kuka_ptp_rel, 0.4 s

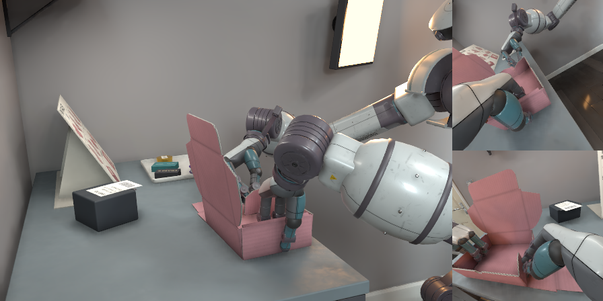R joints 89 38 -49 110 61 -58 67, 772 29 908, -8 71 -70, 99 12 0, 0, tips 20 50 153, 30 64 154, 6 63 154. L joints 91 49 -38 93 97 -87 -45, 761 262 884, 1 -4 -100, -18 98 -5, 3, tips 22 -49 151, 30 -72 153, 6 -73 153. Torso joints 290. Base. Camera 1026 1145 1283, -18 -96 -22, -98 19 -5

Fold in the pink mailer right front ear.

R: PTP_REL {A1 0.70, A2 -4.18, A3 -1.99, A4 0.79, A5 -5.09, A6 -1.77, A7 4.72}
R: SET_thumb({thumb_x 0.6, thumb_y 4.9, thumb_z -1.4})
R: SET_index({index_x 0.1, index_y -2.9, index_z -1.2})
R: SET_middle({middle_x -0.5, middle_y -1.7, middle_z -1.1})
L: PTP_REL {A1 0.07, A2 -0.02, A3 -0.01, A4 0.03, A5 -0.02, A6 -0.03, A7 0.07}
L: GRIP(0.0)
